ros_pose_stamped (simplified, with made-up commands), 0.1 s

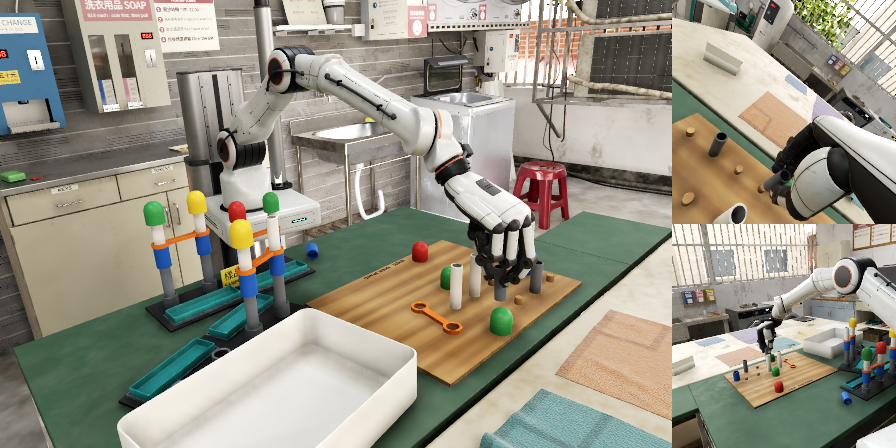R 871 189 917, 6 2 -100, 96 27 6, 13, tips 21 45 176, 34 80 178, 9 79 177, -14 57 91, -30 56 82. Base. Camera 1417 -451 1317, -82 46 -34, 50 86 -6
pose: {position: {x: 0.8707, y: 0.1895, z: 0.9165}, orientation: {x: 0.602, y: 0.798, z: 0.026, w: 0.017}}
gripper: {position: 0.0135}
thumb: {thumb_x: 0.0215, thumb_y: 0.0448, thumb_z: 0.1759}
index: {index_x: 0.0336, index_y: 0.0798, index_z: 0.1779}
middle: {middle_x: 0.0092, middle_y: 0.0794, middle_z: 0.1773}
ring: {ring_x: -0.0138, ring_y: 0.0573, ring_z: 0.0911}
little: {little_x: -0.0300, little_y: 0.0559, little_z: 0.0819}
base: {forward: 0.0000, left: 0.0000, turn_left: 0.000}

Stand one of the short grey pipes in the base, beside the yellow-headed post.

pose: {position: {x: 0.8656, y: 0.1716, z: 0.9653}, orientation: {x: 0.602, y: 0.798, z: 0.025, w: 0.016}}
gripper: {position: 0.0002}
thumb: {thumb_x: 0.0223, thumb_y: 0.0499, thumb_z: 0.1753}
index: {index_x: 0.0326, index_y: 0.0758, index_z: 0.1769}
middle: {middle_x: 0.0082, middle_y: 0.0764, middle_z: 0.1763}
ring: {ring_x: -0.0138, ring_y: 0.0573, ring_z: 0.0871}
little: {little_x: -0.0290, little_y: 0.0569, little_z: 0.0779}
base: {forward: -0.0001, left: 0.0002, turn_left: 0.000}
